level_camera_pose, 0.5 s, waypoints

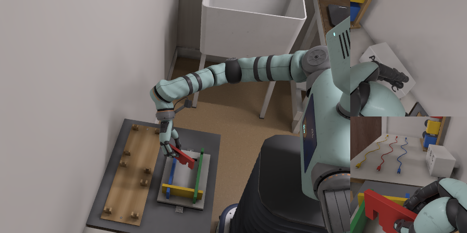R 46 908 605, 51 80 -32, -49 -4 -87, 4, tips 15 33 103, 18 51 104, 4 49 101. L 24 768 228, -48 15 86, 75 -44 49, 81, tips 13 10 103, 18 -89 104, 3 -89 105. Base. Camera 1032, 3 77 64, 100 -4 0
R511727401551580468451496413004t500500500i500500500m500500500 L506692307452515586575456549081t500500500i500500500m500500500 B500500500

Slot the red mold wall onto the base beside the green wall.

R523730413560579494498494400000t500513495i499494498m500494497
